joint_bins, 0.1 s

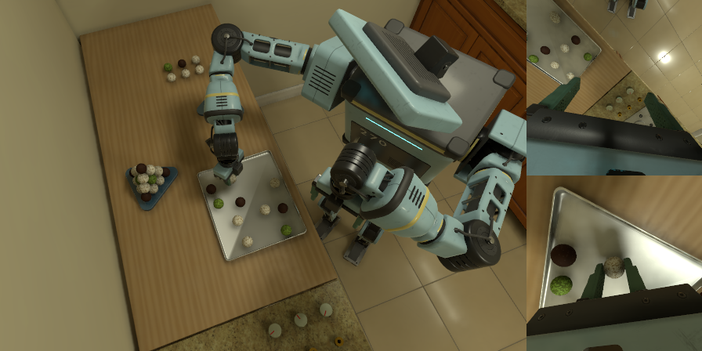R joints -48 112 48 114 89 -67 -54, 415 -382 28, 1 0 -100, -99 -12 -1, 33. L joints 122 7 -67 85 101 -115 83, 431 -4 326, 0 0 -100, 0 100 0, 110. Torso joints 460. Base. Camera 813 77 1151, -37 -29 -88, -62 79 -1

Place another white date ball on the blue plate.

131 126 128 129 129 125 127 73 128 128 128 128 128 128 128 255 128 128 128 128
